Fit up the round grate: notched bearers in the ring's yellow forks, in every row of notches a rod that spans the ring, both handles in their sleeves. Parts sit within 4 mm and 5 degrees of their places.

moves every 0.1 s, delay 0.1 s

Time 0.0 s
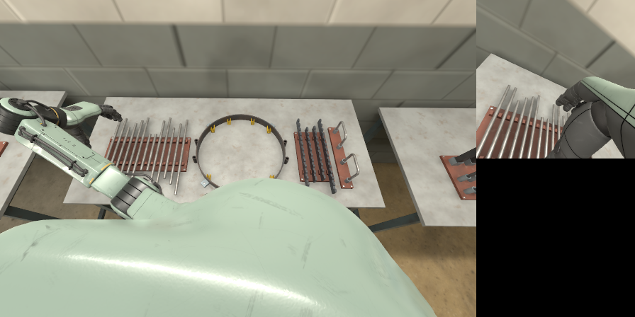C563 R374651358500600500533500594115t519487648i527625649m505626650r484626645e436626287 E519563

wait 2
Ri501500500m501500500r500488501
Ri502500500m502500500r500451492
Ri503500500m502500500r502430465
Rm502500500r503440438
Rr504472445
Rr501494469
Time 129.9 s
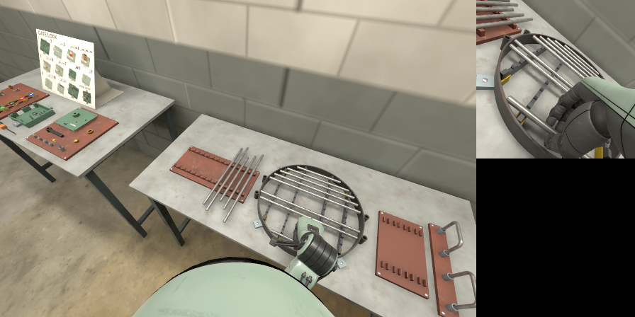C549 R551682315498600495541505591010t519540649i530570650m508569650r487551567e490666236 E497549

R491478510499498500500t500498500i500502500r500500501
R483476519499495500500t500499500i500502500m500503500r500498506
R477482526499490500500m500503500
R474489530499485500500i501501500r500499506
R474494531499483500500r500499507
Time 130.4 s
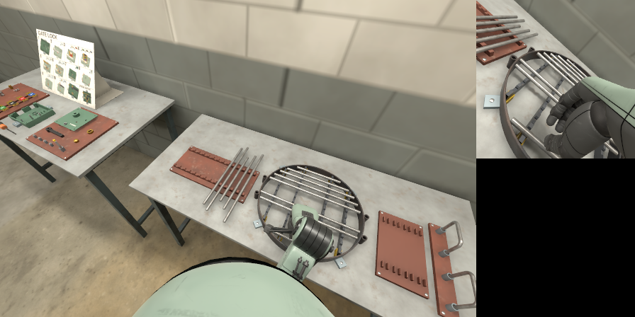C549 R545671322500600494533506594014t519539648i530572650m508572650r487549572e498667243 E497549

R474497530499482500500t500500501r500499506
R474498529499482501500
R474499529499482501500r500500502
R475500530500482500500
R475500530500482500500
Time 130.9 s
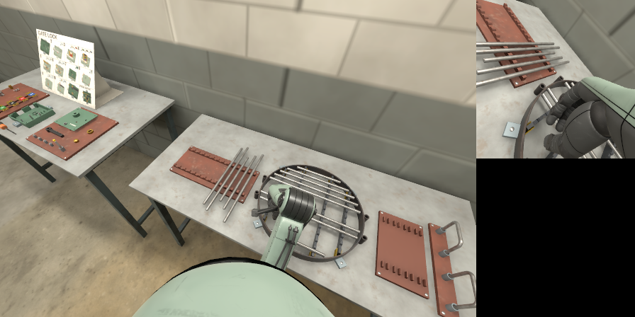C549 R530669339503600492500508600015t519539649i531573650m508573650r487548579e504666255 E497549

R474500530499482501500
R474501529499483501500
R475501529499483500500
R475500529500482500500
R474500530500482501500
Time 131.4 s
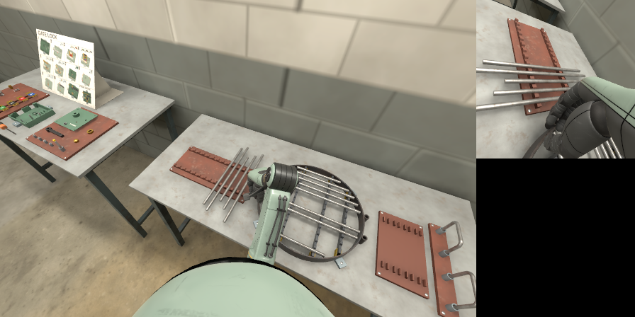C549 R516669355507599490467511594015t519539649i531573650m508573650r487548580e507663270 E497549

R474500530499482501500
R475500529499482500500
R475500529500483500500
R474501529500483501500
R475501529499483500500
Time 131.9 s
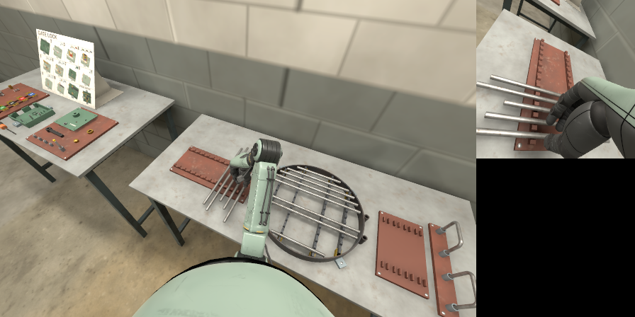C549 R502669371510599491437513577015t519539649i531573650m508573650r487548580e506657287 E497549

R475502529499483500500
R475504529500483501500
R474508530500484501500
R475511528500486500500
R483515520501491500500
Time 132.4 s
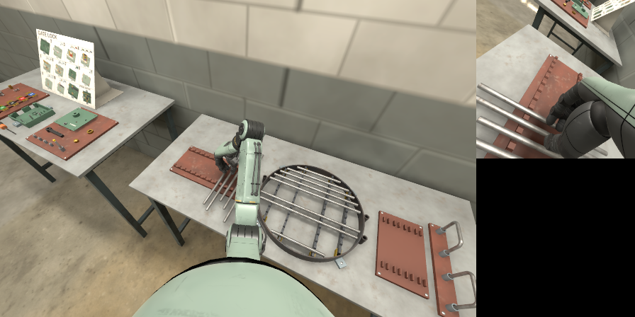C549 R487671388513599492416515552015t519539649i531573650m508573650r487548580e503647304 E497549

R491517511
R497510504501499500500
hold
hold
R500501500
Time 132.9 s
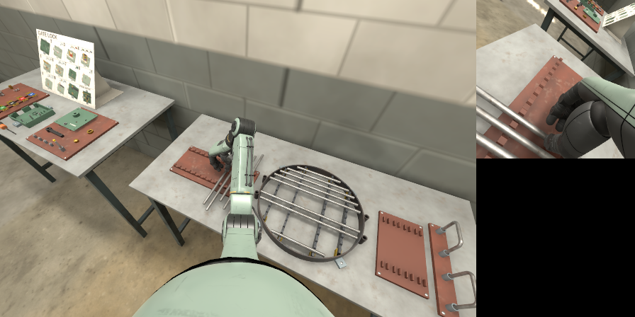C549 R482677394514599493412515544015t519539649i531573650m508573650r487548580e500644308 E497549

R501502500
R502507499
R503513498
R502514499
R500511500t500503500i500498500m501499500
